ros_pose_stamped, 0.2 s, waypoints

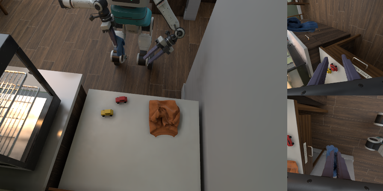R 483 -6 911, 13 25 -96, -99 0 -14, 8. L 554 219 865, 38 -68 -63, -18 61 -77, 44. Base. Camera 1374 294 1829, -49 -6 -87, -14 99 1
right_pose: {position: {x: 0.4830, y: -0.0058, z: 0.9105}, orientation: {x: -0.707, y: 0.693, z: 0.039, w: 0.137}}
right_gripper: {position: 0.0082}
left_pose: {position: {x: 0.5544, y: 0.2187, z: 0.8654}, orientation: {x: -0.166, y: 0.887, z: -0.408, w: 0.138}}
left_gripper: {position: 0.0439}
base: {forward: 0.0000, left: 0.0000, turn_left: 0.000}

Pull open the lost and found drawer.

right_pose: {position: {x: 0.4833, y: -0.0057, z: 0.9105}, orientation: {x: -0.706, y: 0.693, z: 0.039, w: 0.137}}
right_gripper: {position: 0.0047}
left_pose: {position: {x: 0.5587, y: 0.2259, z: 0.8530}, orientation: {x: -0.219, y: 0.867, z: -0.429, w: 0.128}}
left_gripper: {position: 0.0409}
base: {forward: 0.0003, left: 0.0001, turn_left: 0.000}
